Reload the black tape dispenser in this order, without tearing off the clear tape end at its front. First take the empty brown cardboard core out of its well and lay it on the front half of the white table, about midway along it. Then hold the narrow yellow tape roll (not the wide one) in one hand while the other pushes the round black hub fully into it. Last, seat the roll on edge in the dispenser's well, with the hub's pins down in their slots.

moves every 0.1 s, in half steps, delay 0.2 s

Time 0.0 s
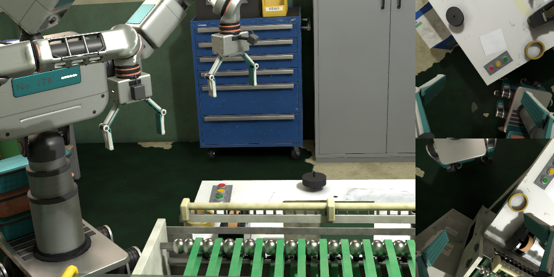C520 R442642633500600500580500560144e365578601 L510632704500600500420500440144e483557784

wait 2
L503500504
L506500509498500500500
L509500514494498501500
L512500520493498504500
L515502525491498504500e507544545
L516506529489500504500
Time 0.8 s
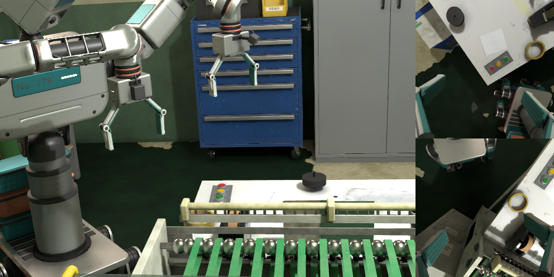C520 R442642633500600500580500560144e365578601 L511632706500600498420499440144e483559787

L519510531487502507500
L519516531485502507500e516578556
L515522525483504508500e520592555
L512528520482508510500e523604550
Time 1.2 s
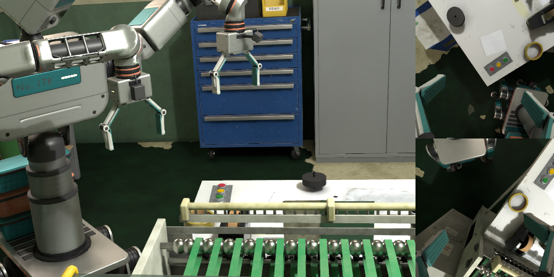C520 R442642633500600500580500560144e365579601 L513632709498600493421494440144e484565793

L508534509482512510500e526610539
L505538497482516510500e532618526
L498540482481520508500e535622513
L493540467481524508500e540622496
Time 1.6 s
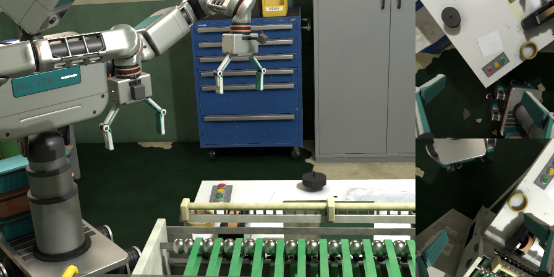C520 R442642633500600500580500560144e365579601 L515636713492598483419484443144e487580801

L488538451481528506500e543624481
L485534436480532504500e547616462
L478528423482536502500e552612444
L474522411483538497500e551600428
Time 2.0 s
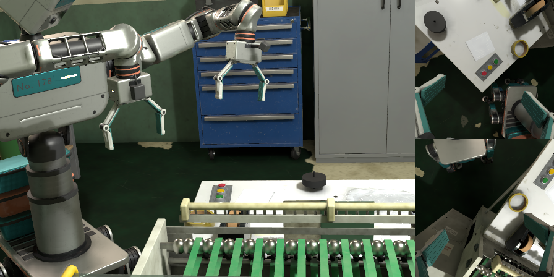C520 R442642633500600500580500560144e365579601 L515642709486596474414475455144e493599802

L468514404485540495500e550588414
L465504399486542493500e548572404
L462494395487542488500e545552399
L461486398489542486500e540538396
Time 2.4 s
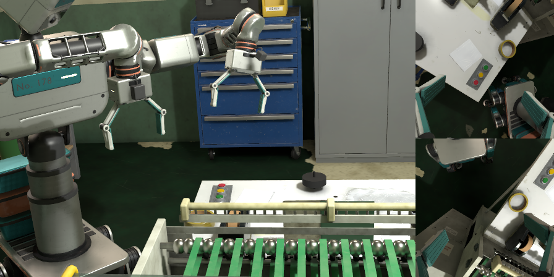C520 R443642633500600500580500560144e365578601 L511646695479593469407472477144e502618789

L459480402491540484500e536524395
L459476408491536484500e529514402
L463474418492532483500e524506407
L465472428492530483500e518498421
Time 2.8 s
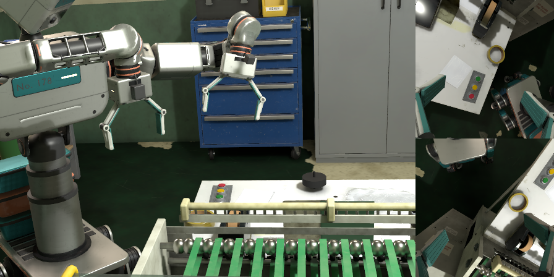C520 R442642633500600500580500560144e365578601 L506645682479592468403477497144e507622777

L469474439495526485500
L473478450495522487500
L478482462498516488500
L484486473498512492500
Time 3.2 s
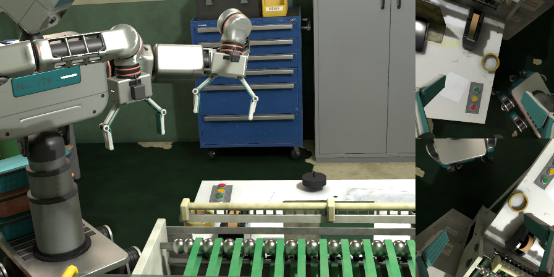C520 R442642633500600500580500560144e365578601 L500640669482593468402486516144e510622761

hold
hold
hold
L500500498
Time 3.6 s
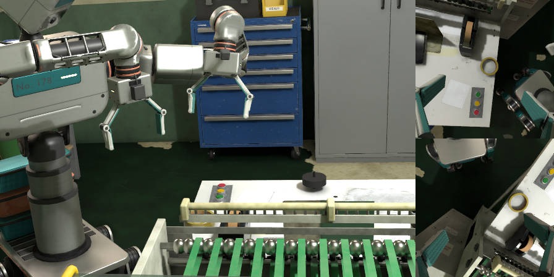C520 R442642633500600500580500560144e365578601 L497638665484594469403491522144e511622757

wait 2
L500502498500500500494
L501508485502500498500
L504518469504500497483
L507534443509498494500
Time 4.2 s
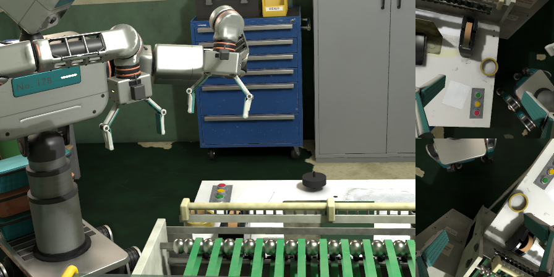C520 R442642633500600500580500560144e365578601 L497638664484594469403491522144e511622756

L511546422513498493486
L512558401516498491500
L514564389518498490484
L515570383518498490500
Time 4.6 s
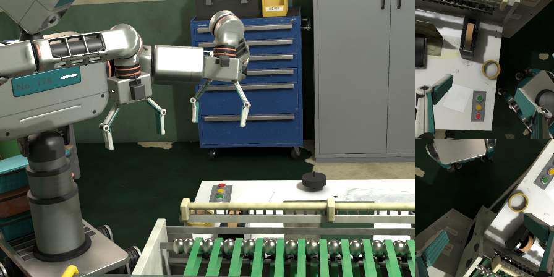C520 R442642633500600500580500560144e365578601 L498643656486595473403492522113e511623744

L516570378518498488484
L516572378520498488500
L513572377520498488485e449518353
L514570379520498488500
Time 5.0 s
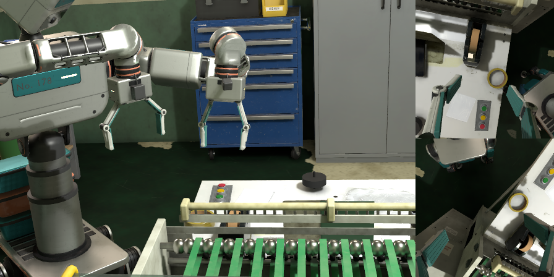C520 R442642633500600500580500560144e365578601 L500652641490598482402494520085e509624729

L513568383518498488492
L512562398514498489500
L509552414512498489500
L508538439508500490497
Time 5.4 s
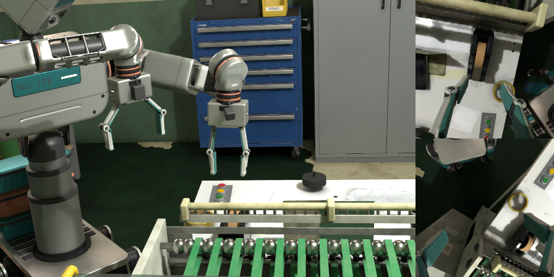C520 R442642633500600500580500560144e365578601 L503663622495600493402496519063e501626706

L506526458505500493500
hold
hold
L501502496
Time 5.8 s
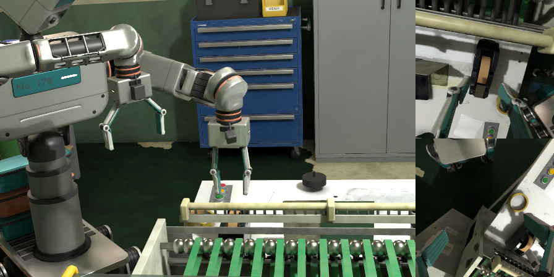C520 R442642633500600500580500560144e365578601 L504670611499600500402499519060e492626692

hold
hold
hold
L500522500500498500496
L500542502500498500494
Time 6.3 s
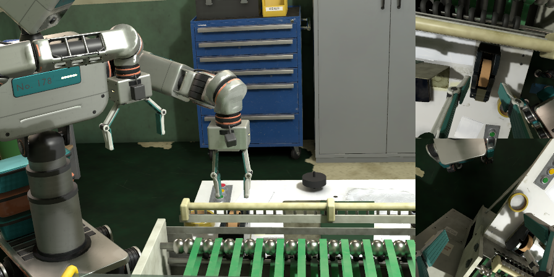C520 R442642633500600500580500560144e365578601 L504670610500600499402500519060e491626691

L500562502
L502568502
L502562502
L500552500
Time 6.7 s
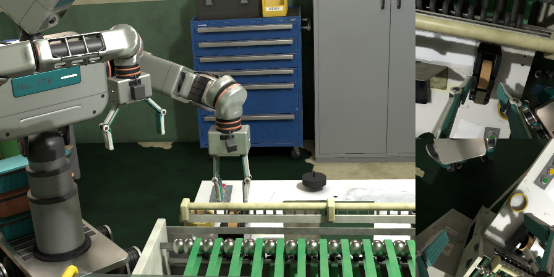C520 R442642633500600500580500560144e365578601 L504675610500600499402500518054e491629691

L500536500
hold
hold
L500502500500500500466
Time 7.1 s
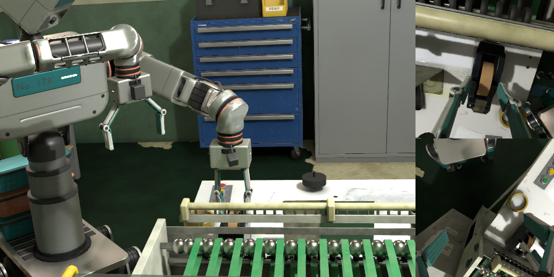C520 R442642633500600500580500560144e365578601 L504684610500600500402500518054e490634692

hold
hold
hold
hold
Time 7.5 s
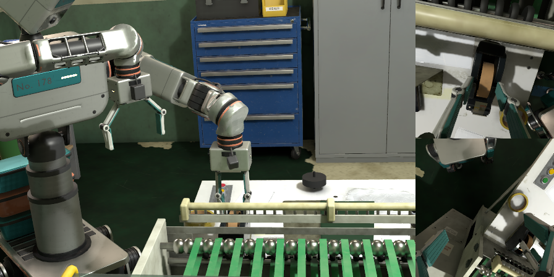C520 R442642633500600500580500560144e365578601 L504685610500600499402500518038e490635692

hold
R500502500502504500500 L498482492500500500495
R502506502506508499500 L497464484
R505512503512516498500 L495438475
R507518503515524495500 L494420471
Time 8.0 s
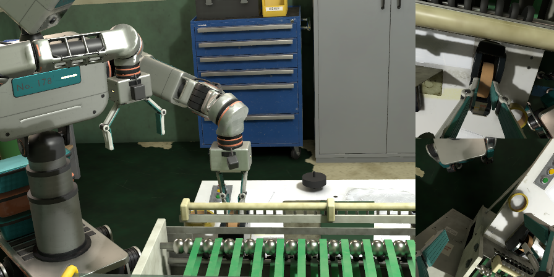C520 R443642633500600500580500560144e364579601 L504684610500600499402500518023e489633691

R509524504521532494500 L497398476
R509528506525538493497 L502386489499500496500
R511528506527542492500 L523402524497500484500
R512530508527544492500 L545434560496500470500
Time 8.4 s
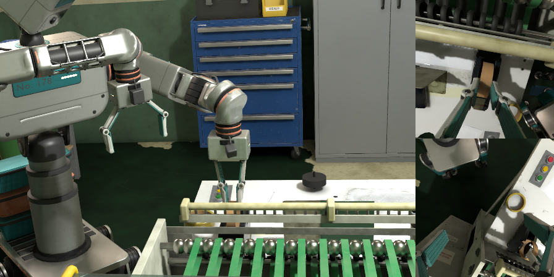C520 R443644634502600507586495551144e364583598 L504674606500600499402500518023e487627687

R514530507529544492500 L568480592494500460500e575528605
R514532507529544492500 L580516610493500455500e575554626
R513530505529544492500 L583542618492500451500
R513530505529544492497 L586550621491500449500
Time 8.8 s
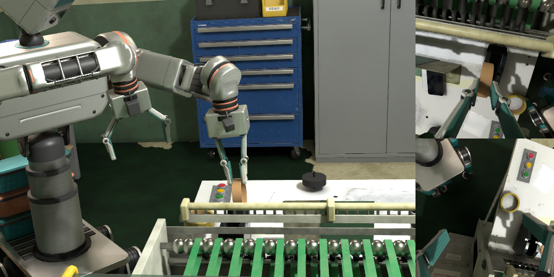C520 R445649635510597521595484526141e360594590 L510662614515599496403515517023e497625699

R514530507529542492500 L587552623491500449500
R514530507529542492500 L587552623491500449500
R513530505529544492500 L584552622493500448500
R511530506529544492500 L584552622493500446500
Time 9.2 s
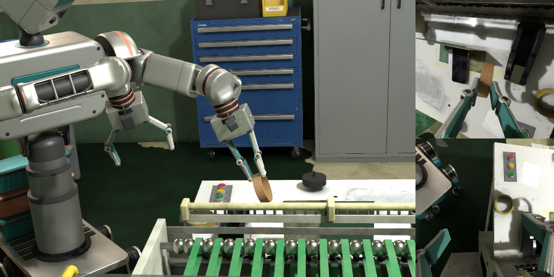C520 R447654636520593532598478501138e355605585 L523669632541591491411542516023e505635721

R511530506529544492500 L584550622491500447500
R513530505529544492497 L584550622491502447500
R513530505529544492500 L583550618491502449500
R513532505529544490496 L578550613492502451500
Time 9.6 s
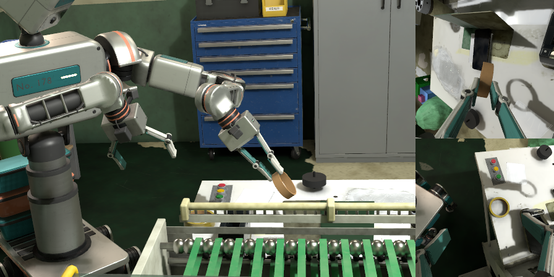C520 R449658637531587539595476478138e351613582 L535676648561578488423563514023e507641738

R513532505529544490500e459586490 L567554597493502456500
R515534505529542490500 L553560577493502465500
R515534505529542490500 L535568550495502476500
R517538505529542490497 L521572530497500486500
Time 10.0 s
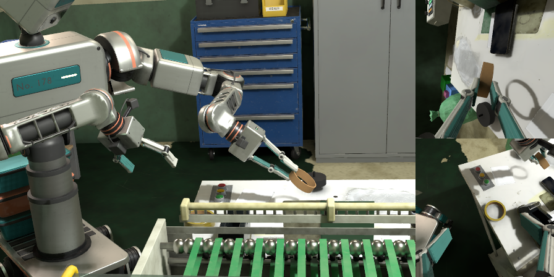C520 R451663638546578542584478451134e343628579 L548685667581557484444582510023e506643762

R515540505531544490500 L509568514
R515542505531544490500 L503560505500500498513
R518544507531542490500 L500544502
R520548506530542488496 L500526502500500500525
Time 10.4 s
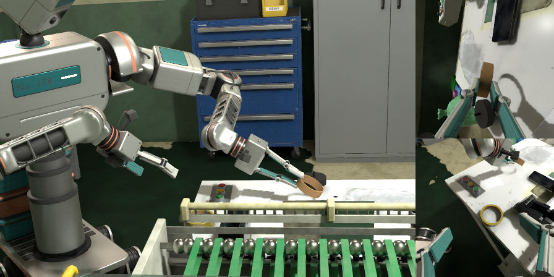C520 R454668638557570542572482433131e339637580 L552694672585550483451586509023e504645765

R520554508530540486500
R522564508532540485496 L500506500500500500519
R527582511531534481500 L500504500
R533600512528528478497 L500504500
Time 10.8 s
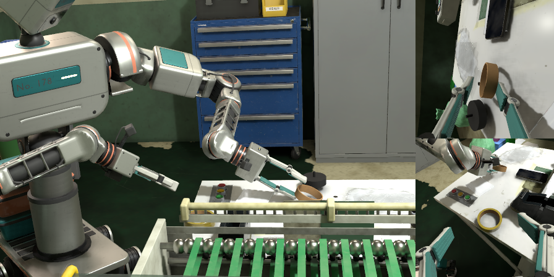C520 R457675639570560538554491416127e334651583 L552700672585550483451587509048e504647765

R533612514521518475500
R531608512516510476500
R524590509508506480500
R518568509505504485500
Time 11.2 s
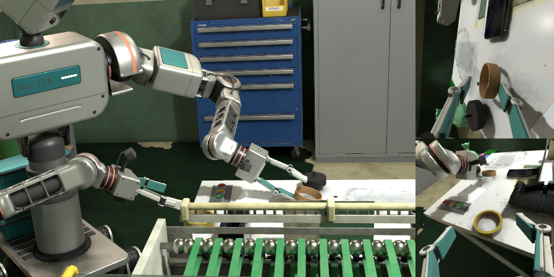C520 R462691641582546535539500408120e328673595 L552700672585550483451587509058e504647765

R511542506
R507522503501500496497
hold
hold
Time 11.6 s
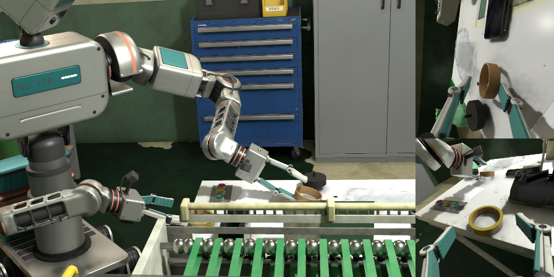C520 R465701642586538534537500407120e326678601 L552700672585550483451587509058e504647765

hold
hold
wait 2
L486500501
L472496504
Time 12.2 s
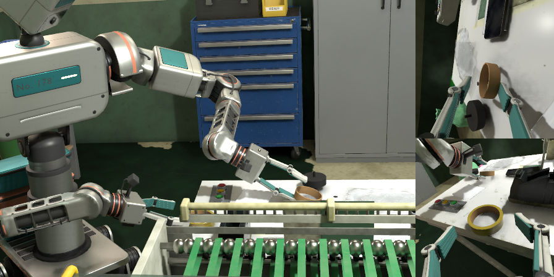C520 R465702642586538535538500407117e327678600 L552700672585550483451587509058e504647765

L464480505
L469460508
L480436512504502507500
L493422518505504515496e512448528
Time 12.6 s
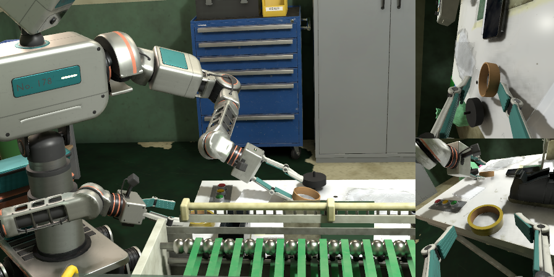C520 R465702642586538535538500407117e327678600 L548698673585550483451587509058e503647766

L509428525510506527500e515428536
L523448530514510536494
L531470532515512542500
L538484535516512546497
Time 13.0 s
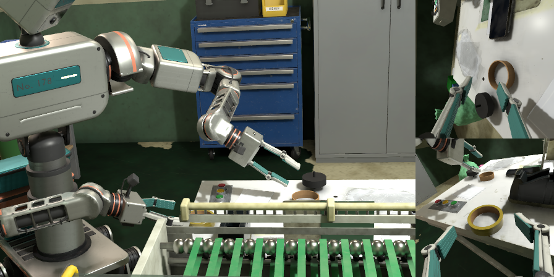C520 R465702642586538535538500407117e327678600 L548688676579559483442581514051e505639770

L538490535516512548500
L538494535516512548496
L538496535516514548500
L540498535516514548500
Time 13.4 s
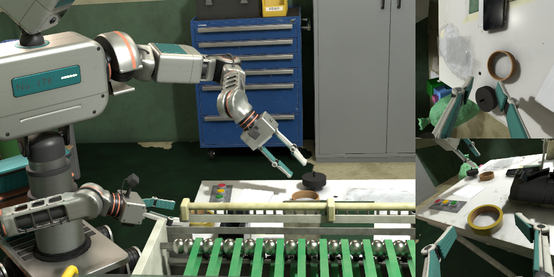C520 R465702642586538535538500407117e327678600 L553686682561578485426563525044e506630775

L540496537516514546500
L540498537516512546495
L538496537516512546500
L538498535516512548497
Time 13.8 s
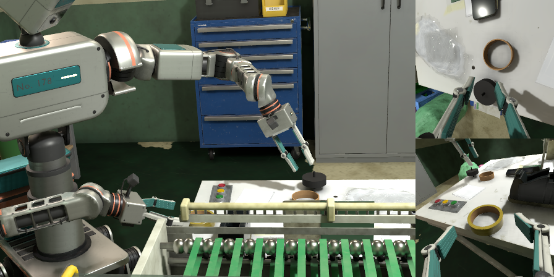C520 R465702642586538535538500407117e327678601 L559686686542590488417544534040e506628775

L535498534516512546500
L535498532513512544500
L530498528512510536500
L523498524510508529500
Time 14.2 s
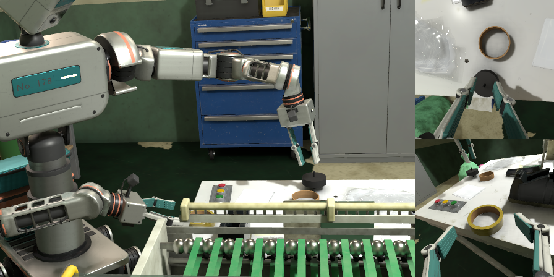C520 R465702642586538535538500407117e327678601 L565685692518598494411519542036e508628768

L515498515508506521500
L510498510505504513500
hold
hold
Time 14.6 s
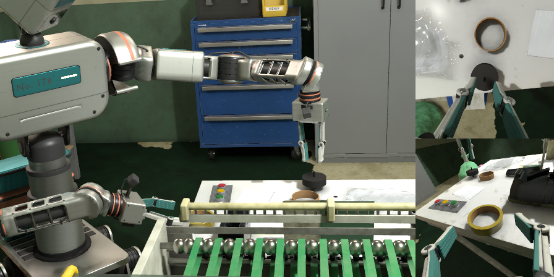C520 R465702642586538535538500407117e327678601 L569685695501600499411502546036e510628757

hold
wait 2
R511512506 L500516502502500500493
R525522511 L503532504502500500490
R540530518 L503546504
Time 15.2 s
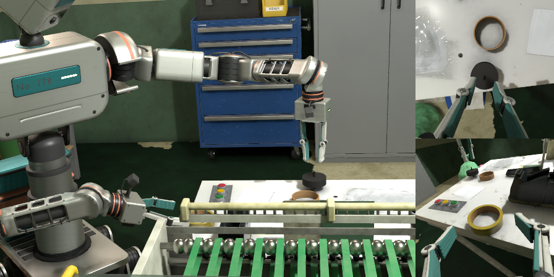C520 R465702642586538535538500407117e327678601 L569685696500600499412500547036e510628756

R551528520 L503550504
R555524521 L501546504
R555518521 L500542502
R549514521 L500538502
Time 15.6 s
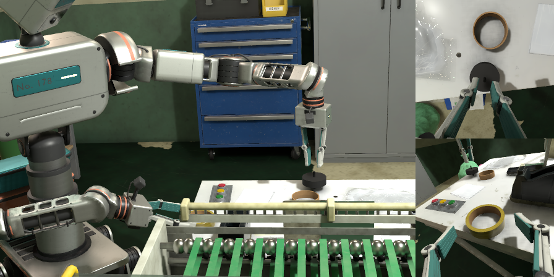C520 R471706645586538535538500407117e333679604 L569691696500600500412500547026e510630756

R540512516500502500500 L500530500
L500520500
R513504505
hold
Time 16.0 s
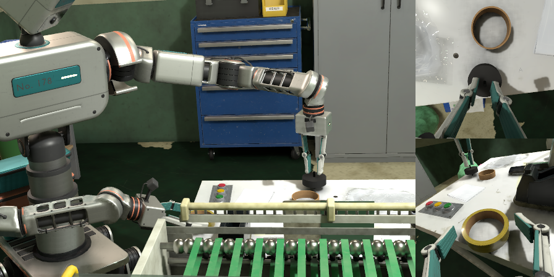C520 R478708648586538535538500407117e340679608 L569697697500600500412500547026e509632756

R502500502500500500468 L500502500500500500474
hold
hold
hold
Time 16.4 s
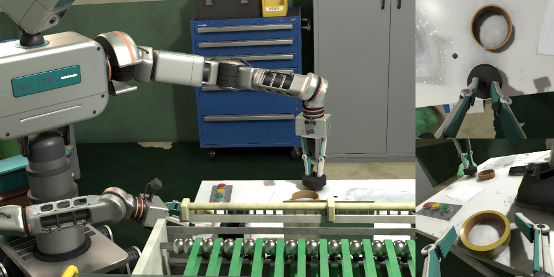C520 R479709648586538534537500407116e340679608 L569698697500600500412500547026e509633756

hold
hold
R500500500500500500492
hold
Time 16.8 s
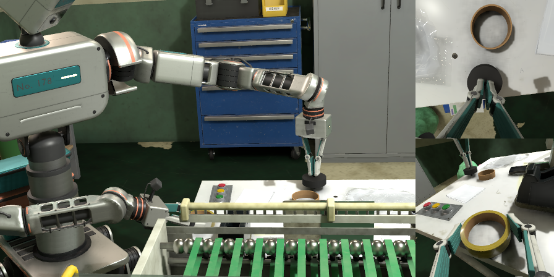C520 R479709648586538535537500407091e340679608 L569698697500600500412500547005e509633756

hold
R500482500 L500478500
R500460500 L500454498
R500430498 L495418497498502500500
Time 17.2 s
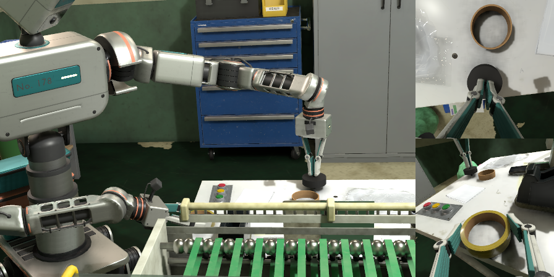C520 R479709648586538535537500407090e340679608 L569698697500600500412500547005e509633756

R500406498 L484396493
R500388500 L459388480496506503500
R500376500e516460466 L432392465495510505500
R500368500 L408404451493514507500
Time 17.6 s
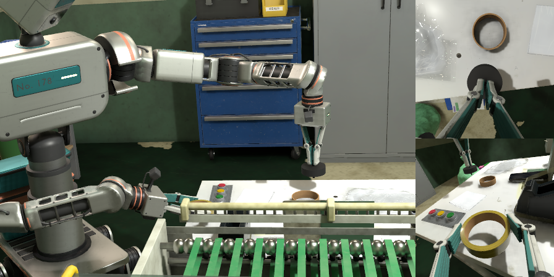C520 R479698648586538534537500407090e341678607 L568686696500600499412501547005e510629757

R500368500 L392418443493516507500
R500378502 L381428437492516510500
R500396502 L377434436492516510500
R498420502 L375434436492518510500
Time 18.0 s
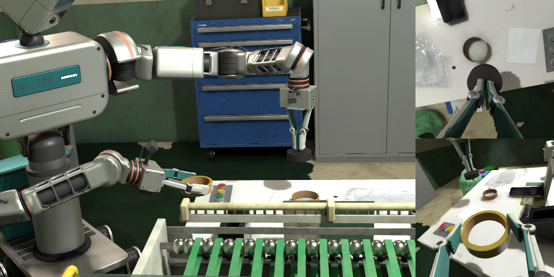C520 R479679648586538534537500407090e343671602 L555671689498600496415501553005e510624760

R500442500 L374436434492518510500
R500464500 L374434434492518510500
L374436432490518512500
L374436434490518510500
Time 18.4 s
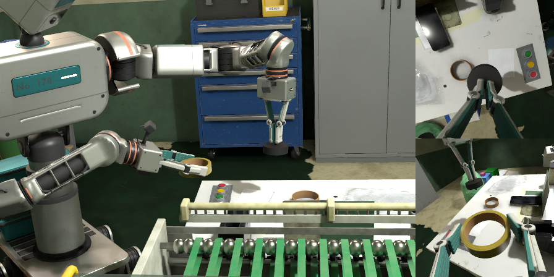C520 R479667648586538534537500407090e346665598 L537661679494599492420500560005e511621760

L374436434490518510500
L374436434492518510500
L374436434492516510500
L372444432491516508500
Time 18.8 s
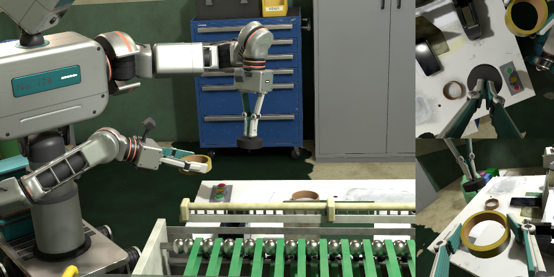C520 R479665648586538535537500407090e347664598 L518652669489599487426500567005e511617756

L370454433493514507500
L370474433495510505500
L377492436
L395512446
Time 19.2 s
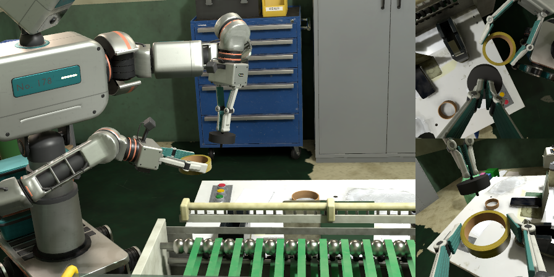C520 R479665648586538535537500407090e347664598 L498643659484598485432500573005e512613747

L420526459
L450538474
L475544487
L489534494
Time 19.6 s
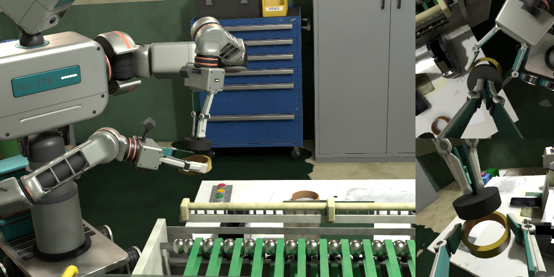C520 R479665648586538535537500407090e347664598 L482646650483597484433500574005e511613736

hold
hold
hold
hold
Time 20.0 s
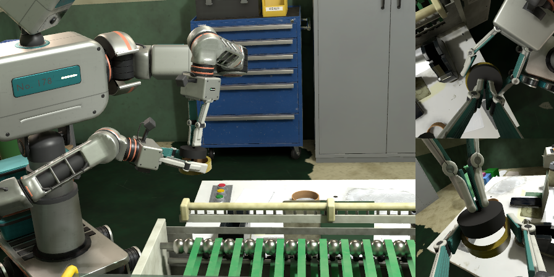C520 R479665648586538535537500407090e347664598 L480650649482597484433500574005e511616736

hold
L502504502
L504508501502502500500
L504512501
L504514501
L502516502502500500500
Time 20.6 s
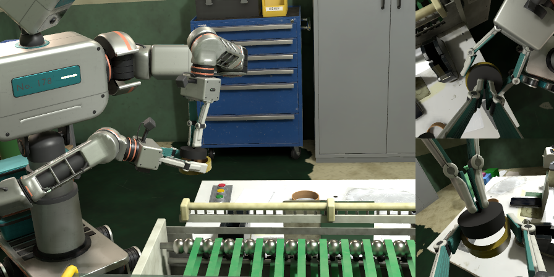C520 R479665648586538535537500407090e347664598 L481650650482597484433500574005e511616736

L500516502
L500514500505500497500
L498510498509500492500
L497506496512500487500
